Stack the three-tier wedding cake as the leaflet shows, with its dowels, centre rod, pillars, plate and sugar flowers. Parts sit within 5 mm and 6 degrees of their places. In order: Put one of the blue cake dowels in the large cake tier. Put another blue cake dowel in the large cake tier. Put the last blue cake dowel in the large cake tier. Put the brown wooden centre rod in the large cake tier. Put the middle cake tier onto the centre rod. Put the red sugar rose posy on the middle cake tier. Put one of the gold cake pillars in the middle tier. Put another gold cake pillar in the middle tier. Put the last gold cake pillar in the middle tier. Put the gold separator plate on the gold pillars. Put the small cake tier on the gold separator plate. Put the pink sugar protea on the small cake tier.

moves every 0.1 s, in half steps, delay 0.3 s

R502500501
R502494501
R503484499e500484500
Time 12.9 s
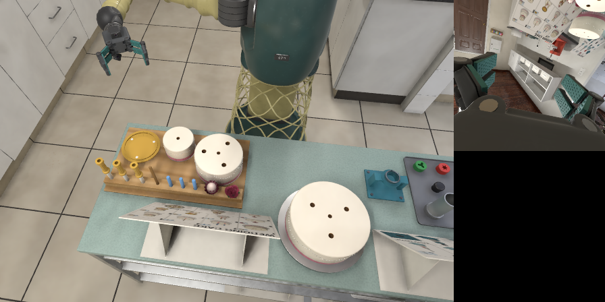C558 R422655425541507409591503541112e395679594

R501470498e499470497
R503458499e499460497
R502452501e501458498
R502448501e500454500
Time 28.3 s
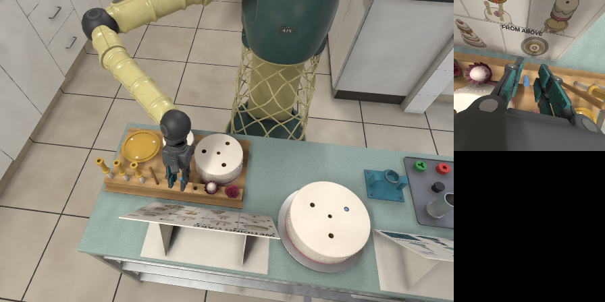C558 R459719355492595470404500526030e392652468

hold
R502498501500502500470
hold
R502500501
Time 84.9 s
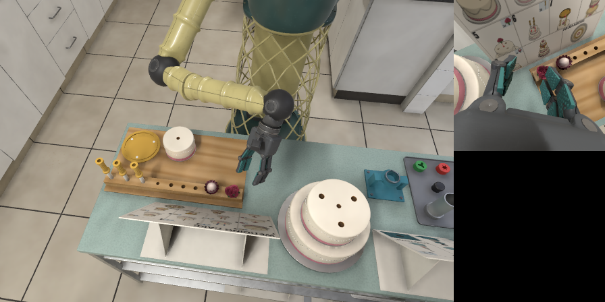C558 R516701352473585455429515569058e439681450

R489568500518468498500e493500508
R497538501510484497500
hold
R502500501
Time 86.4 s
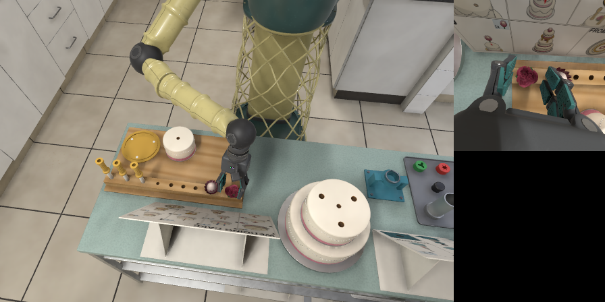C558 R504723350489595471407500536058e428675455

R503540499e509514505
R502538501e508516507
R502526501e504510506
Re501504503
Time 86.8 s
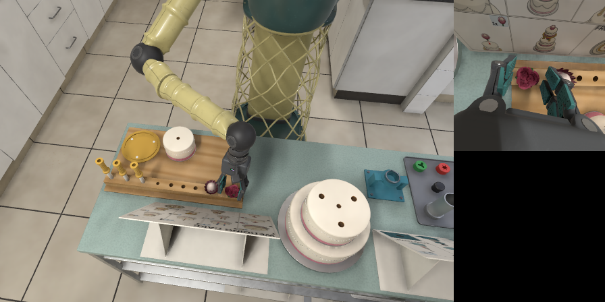C558 R504725350489595471407500536058e428676455

R500500500
hold
hold
R500500500500500500484
hold
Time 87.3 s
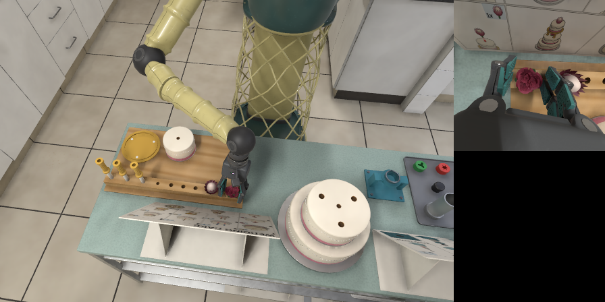C558 R504731350489595471407500536058e429678456

hold
hold
hold
hold
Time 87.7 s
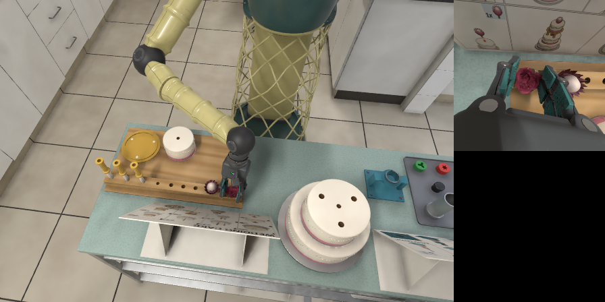C558 R504731350489595472407500536046e429678456

R500474500
R502446501e493482491
R503422499502494501500e491474486
R510412497502488501500e491468479
R523406492502486501500e497466469
R538404485502484501500e510466457
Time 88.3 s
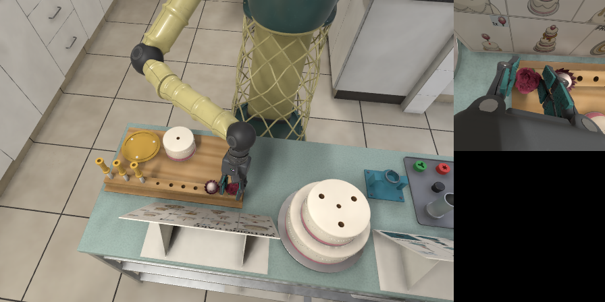C558 R504724350489595471407500536046e428676455

R558416477502484501500e527470446
R573428472502484501500e542474441
R586446471501484498500e555482440
R592454467501484498500e562484440
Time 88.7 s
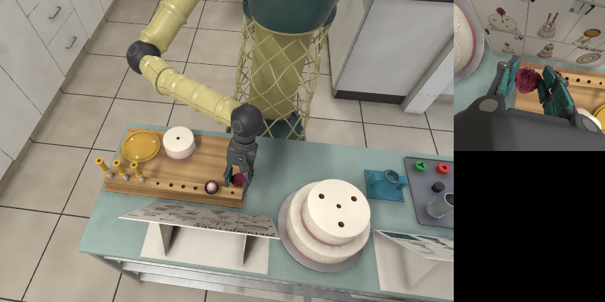C558 R508706348492595471404500526046e428669449

R593462465500484500500e565484441
R593462465500486500500e569482443
R596462466498486499500e570480446
R595462466498486499500e571476448
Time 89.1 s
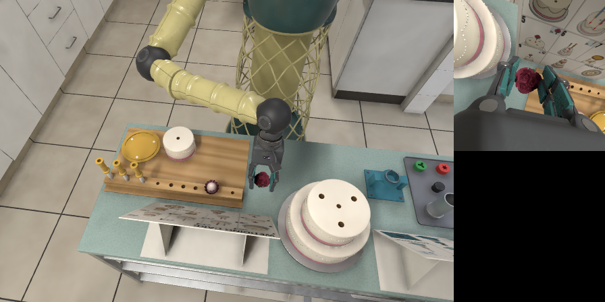C558 R526693342496596471401500514046e439664435

R593462465498486499500e573474449
R593460465498486499500e576474452
R594462467498484499500e577472455
R594462467498484499500e578470459
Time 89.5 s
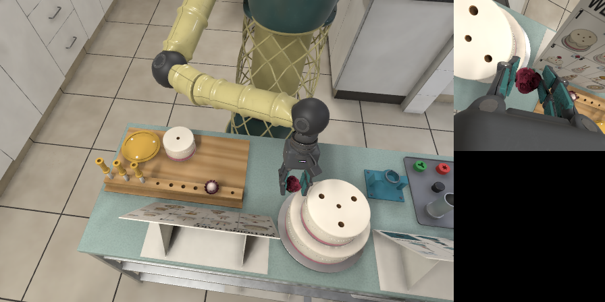C558 R549684333499596471400500502046e455660423

R594476467498484499500e578472464
R589492468498484499500e573476470
R560524478498484499500e547500488
R530544490498486499500e520518503
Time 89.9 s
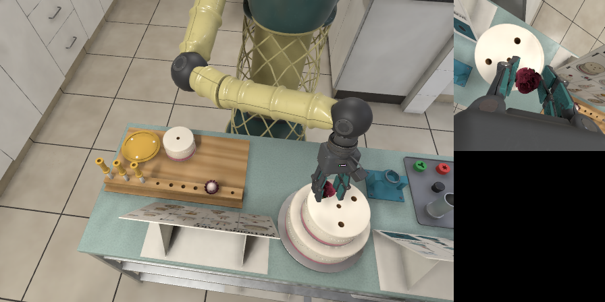C558 R569676326503596471400500490046e472653413

R510538497
hold
hold
hold
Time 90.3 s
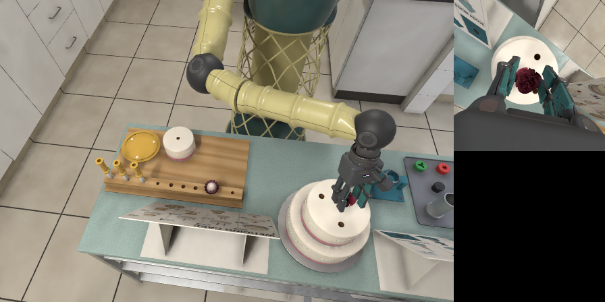C558 R581682322505596471402499480046e484652410

hold
hold
R497500501
R497500501
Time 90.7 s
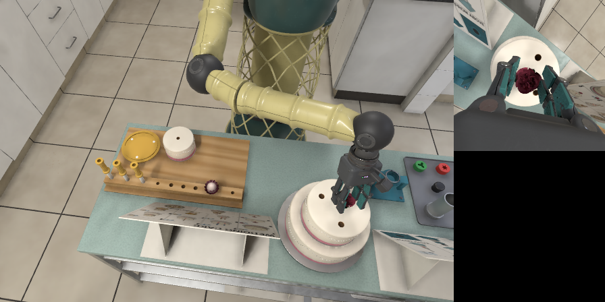C558 R581682322506595470402500480046e484653410

hold
hold
R501508498
R503514499
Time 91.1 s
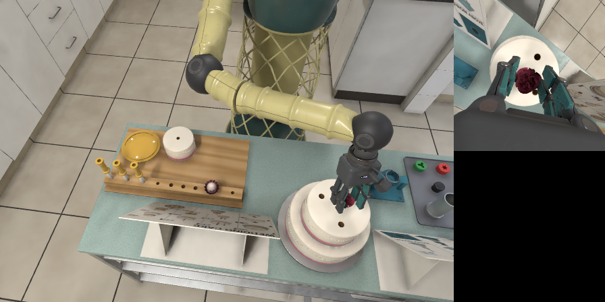C558 R581682322506595470402500480046e483653410

R503518499
R502518501
R500522500
R500526500
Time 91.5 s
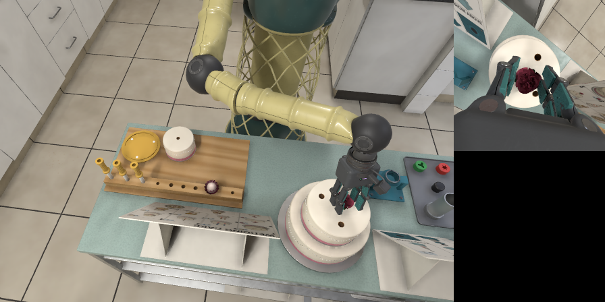C558 R581684322506595471402500480046e484653410

R499524502
R499518502e502516507
R500510500e502512505
R502504501
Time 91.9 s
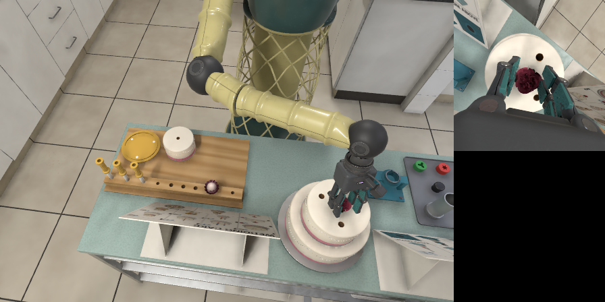C558 R581690321506595471402500480046e484655411

hold
hold
hold
hold
hold
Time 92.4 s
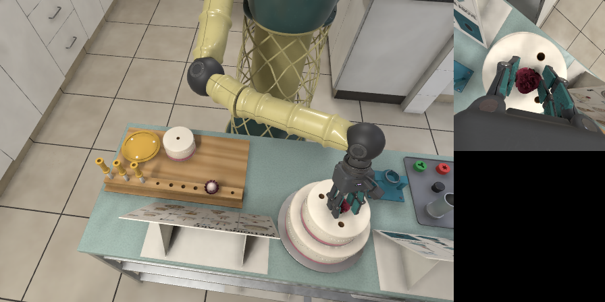C558 R581691322506595470402500480046e484657412

R502498501
hold
hold
hold
R500500500500500500514
R500500500500500500512
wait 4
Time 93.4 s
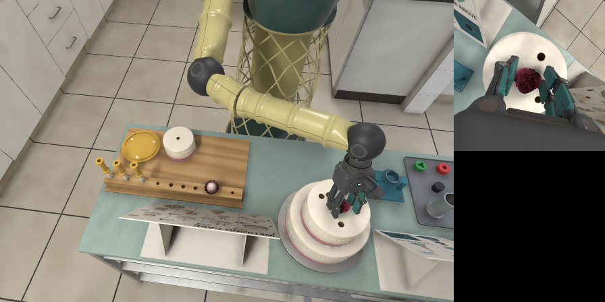C558 R581691322506595471402500480057e484657412

R497474503500502500500
R488452510500504500500
R460460532500506500500e455498511
R432484553500510500500e429520528
R414502561500512500500e415526538
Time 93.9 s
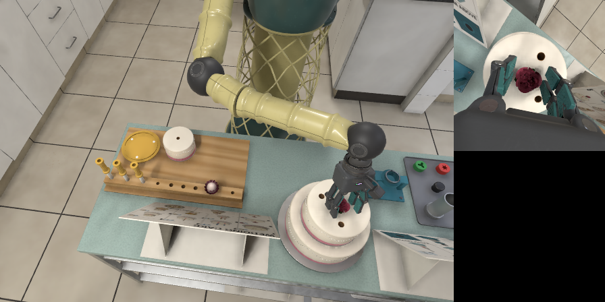C558 R581691322506595471402500480058e484656411

R411508560502510501500e413524542
R410510556502510501500e414522544
R408508550502510501500e416518547
R404510544503512499500e419514550
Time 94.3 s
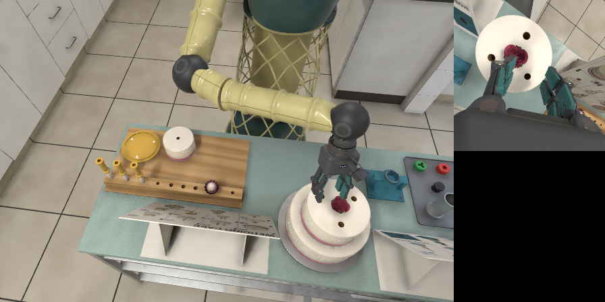C558 R568684331504595469401500487058e470658416

R401510539503512499500e420508551
R399512534504510501500e422506552
R398510527502510501500e424502552
R396508520502512501500e428498554
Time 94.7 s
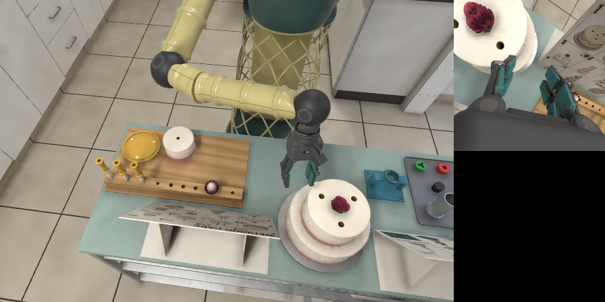C558 R551686341502595469400500494058e451662426

R397510518502510501500e432496553
R398510514502510501500e434494554
R397510512500510500500e436492555
R397508512499510502500e440490556
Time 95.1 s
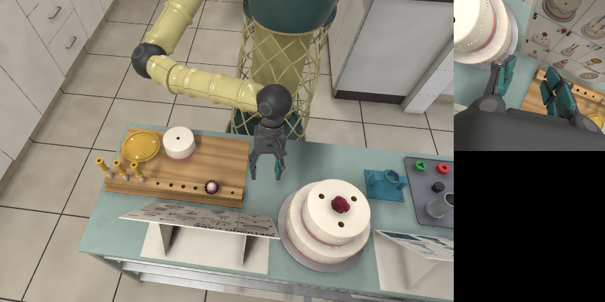C558 R525688348499595470400500503058e434662438

R394508513499510502500e444488558
R394508513500512500500e444484558
R396510514502512501500e448486557
R397508512500510500500e451484556
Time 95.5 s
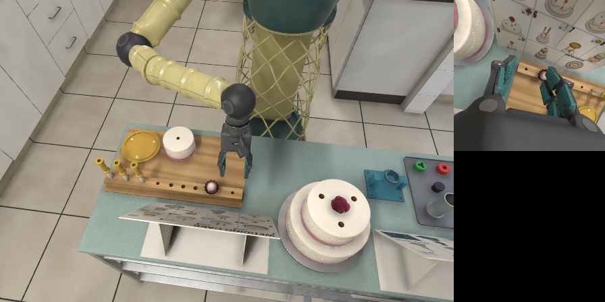C558 R505690351497595470400500510058e420661451

R397508512499510502500e452482559
R396510514499510502500e456482558
R396508514500510500500e451462554
R396508514500510500500e448446551
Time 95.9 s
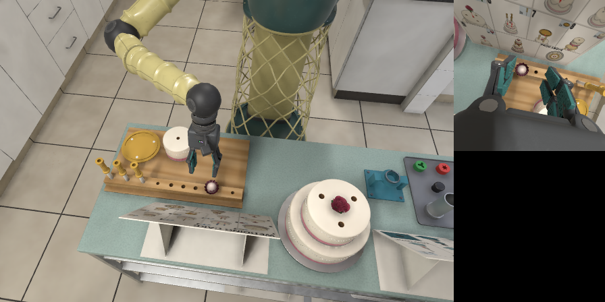C558 R480692354495595471402500519058e408657463

R397506512499510502500e457458550
R396508514499510502500e467474552
R396508514500512500500e472480551
R399508513498512499500e475482548
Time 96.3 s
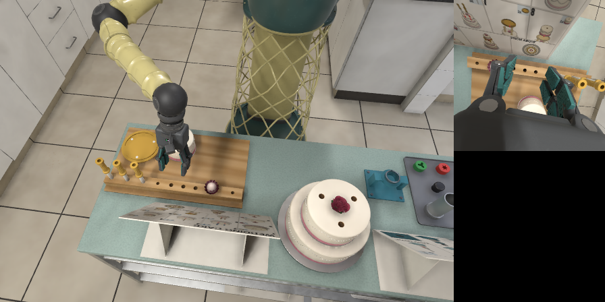C558 R456694357492595471403500526058e398650475

R401510511497510501500e476482545
R425518510499508502500e485490533
R452528507500508500500
R480520503
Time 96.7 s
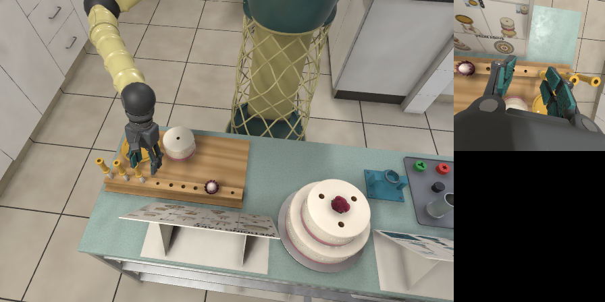C558 R436696359490595471406500533058e391645486

R496506500
hold
R502498501
hold
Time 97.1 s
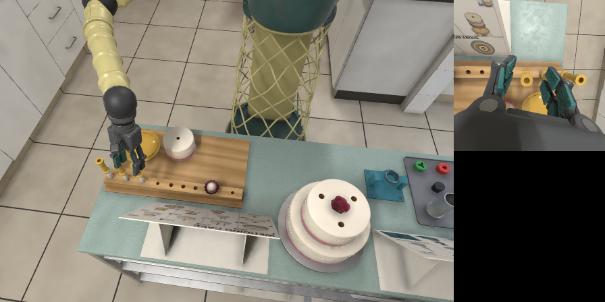C558 R421701361488595471408500539058e389643491

hold
hold
R504498500
hold
hold
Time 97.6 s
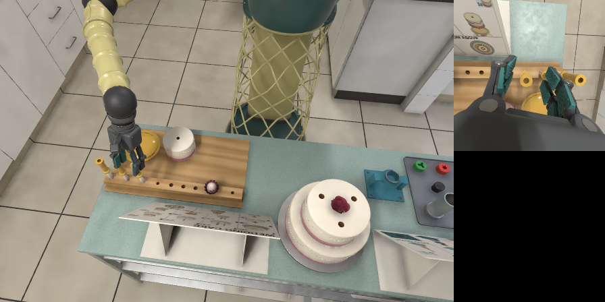C558 R421701361488595471408500539058e389643491

hold
R499514497500500500486
R500528496
R501532498
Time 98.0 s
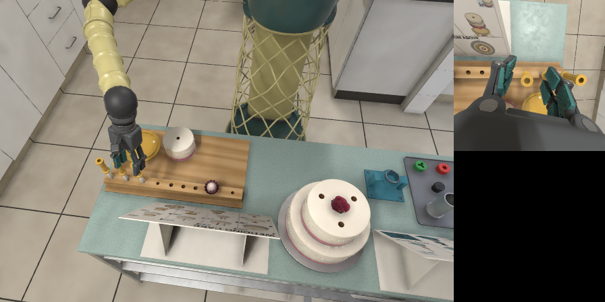C558 R422701361488595471408500539058e389643491

R500526500
R500514500
hold
hold
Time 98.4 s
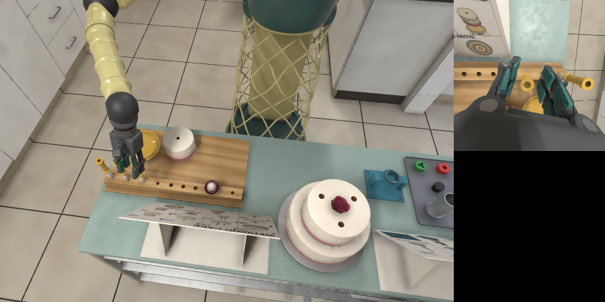C558 R422706360488595471408500539044e390645491

R502500501499500502460
R502500501499500502460
R502498501500500500460
hold
hold
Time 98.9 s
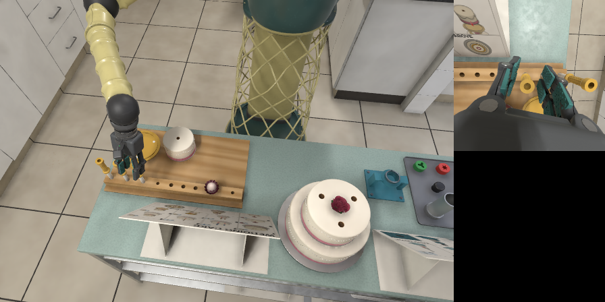C558 R421708360488595471408500539041e390645491

hold
R500474500e499500502
R502448501
R511432500500498500500
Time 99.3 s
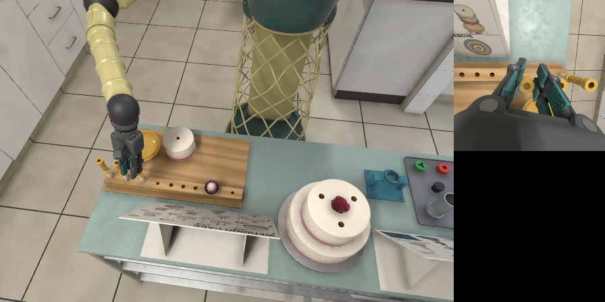C558 R422708360488595471408500539024e390645491

R526426495500494500500
R556440487502492501500e508494469
R588458482503490499500e520512454
R605470478503490499500e528520444
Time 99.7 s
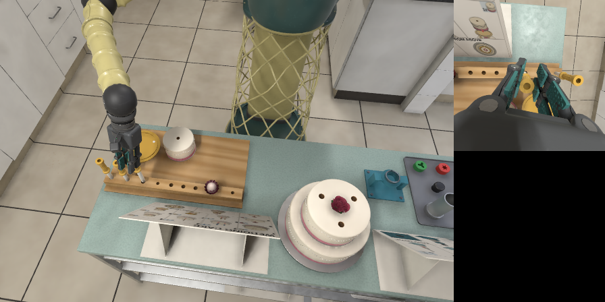C558 R423696360488595470407500538024e389643491

R605470478502490501500e529514441
R604470480500490500500e531512441
R604470480500488500500e534512440
R604470480501488498500e537512437
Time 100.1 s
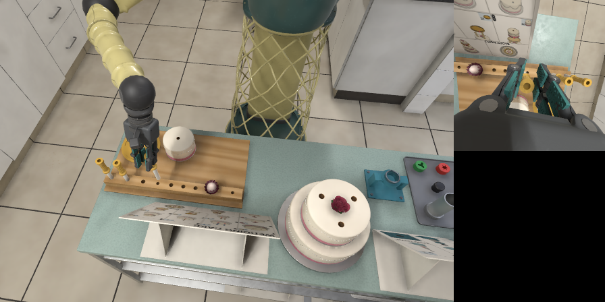C558 R441687356490595471405500531024e392643482

R604472480501490498500e540510434
R605472478500490500500e543506433
R604470480500490500500e545504434
R602470479500490500500e549504433
